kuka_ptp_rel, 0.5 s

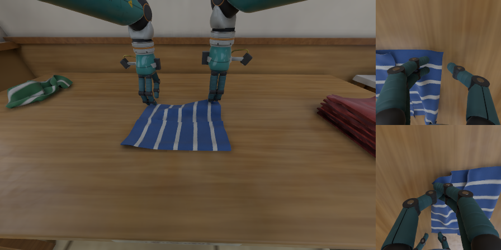R joints 83 26 -74 54 -96 81 48, 570 -85 857, 0 0 -100, -100 6 0, 0, tips 0 1 142, 12 -1 144, -12 3 147. L joints 85 17 -80 24 -87 77 14, 615 126 832, -1 -1 -100, 99 -16 -1, 35, tips 0 26 145, 12 -26 147, -12 -25 146. Torso joints 488. Base. Head 0 40. Camera 193 0 1055, 77 0 -64, 0 -100 0

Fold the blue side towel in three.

R: PTP_REL {A1 0.05, A2 -0.08, A3 0.00, A4 -0.09, A5 0.01, A6 0.03, A7 0.00}
L: PTP_REL {A1 -0.58, A2 -2.81, A3 0.13, A4 -5.43, A5 0.18, A6 -0.80, A7 -2.89}
L: GRIP(34.3)
L: SET_index({index_x 0.0, index_y 1.0, index_z -0.2})
